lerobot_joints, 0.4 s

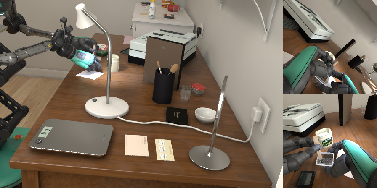R joints 27 25 -52 105 -1 -47 96, 509 46 19, 21 68 -70, 96 -28 2, 32, tips 15 21 124, 24 67 125, 7 68 125, -10 43 56, -22 42 51. L joints -3 26 -24 116 -29 -16 129, 505 69 92, 54 -82 -19, -84 -54 -4, 0, tips 15 -42 124, 24 -54 125, 7 -54 125, -11 -43 56, -22 -42 51. Torso joints 220. Base. Camera 737 -1382 529, 1 91 -41, 100 3 9
{"right_j1.pos": 27.5, "right_j2.pos": 25.1, "right_j3.pos": -52.2, "right_j4.pos": 105.4, "right_j5.pos": -1.1, "right_j6.pos": -47.2, "right_j7.pos": 96.3, "right_grip.pos": 33, "right_thumb_x.pos": 15.2, "right_thumb_y.pos": 20.9, "right_thumb_z.pos": 124.4, "right_index_x.pos": 23.9, "right_index_y.pos": 67.4, "right_index_z.pos": 125.2, "right_middle_x.pos": 6.8, "right_middle_y.pos": 68.4, "right_middle_z.pos": 124.7, "right_ring_x.pos": -10.0, "right_ring_y.pos": 42.9, "right_ring_z.pos": 55.5, "right_little_x.pos": -21.9, "right_little_y.pos": 41.8, "right_little_z.pos": 50.9, "left_j1.pos": -3.2, "left_j2.pos": 25.8, "left_j3.pos": -23.8, "left_j4.pos": 116.2, "left_j5.pos": -29.4, "left_j6.pos": -16.4, "left_j7.pos": 129.0, "left_grip.pos": 0, "left_thumb_x.pos": 14.9, "left_thumb_y.pos": -41.9, "left_thumb_z.pos": 124.3, "left_index_x.pos": 24.1, "left_index_y.pos": -53.9, "left_index_z.pos": 125.0, "left_middle_x.pos": 6.5, "left_middle_y.pos": -53.6, "left_middle_z.pos": 125.0, "left_ring_x.pos": -10.6, "left_ring_y.pos": -42.9, "left_ring_z.pos": 56.2, "left_little_x.pos": -22.0, "left_little_y.pos": -41.7, "left_little_z.pos": 50.6, "t1.pos": 220.2, "forward.pos": 0.0, "left.pos": 0.0, "turn_left.pos": 0.0}

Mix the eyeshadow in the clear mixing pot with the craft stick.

{"right_j1.pos": 27.5, "right_j2.pos": 25.1, "right_j3.pos": -52.2, "right_j4.pos": 105.3, "right_j5.pos": -1.2, "right_j6.pos": -47.2, "right_j7.pos": 96.3, "right_grip.pos": 18, "right_thumb_x.pos": 16.2, "right_thumb_y.pos": 42.0, "right_thumb_z.pos": 119.3, "right_index_x.pos": 22.7, "right_index_y.pos": 57.8, "right_index_z.pos": 122.5, "right_middle_x.pos": 6.2, "right_middle_y.pos": 58.7, "right_middle_z.pos": 121.4, "right_ring_x.pos": -10.2, "right_ring_y.pos": 42.3, "right_ring_z.pos": 56.1, "right_little_x.pos": -21.5, "right_little_y.pos": 41.8, "right_little_z.pos": 50.9, "left_j1.pos": -5.2, "left_j2.pos": 19.6, "left_j3.pos": -20.2, "left_j4.pos": 112.9, "left_j5.pos": -34.3, "left_j6.pos": -8.5, "left_j7.pos": 128.6, "left_grip.pos": 0, "left_thumb_x.pos": 15.1, "left_thumb_y.pos": -58.7, "left_thumb_z.pos": 117.8, "left_index_x.pos": 22.4, "left_index_y.pos": -45.9, "left_index_z.pos": 122.2, "left_middle_x.pos": 5.6, "left_middle_y.pos": -44.8, "left_middle_z.pos": 120.4, "left_ring_x.pos": -10.8, "left_ring_y.pos": -43.2, "left_ring_z.pos": 56.1, "left_little_x.pos": -21.7, "left_little_y.pos": -41.7, "left_little_z.pos": 50.6, "t1.pos": 220.1, "forward.pos": 0.0, "left.pos": 0.0, "turn_left.pos": 0.0}
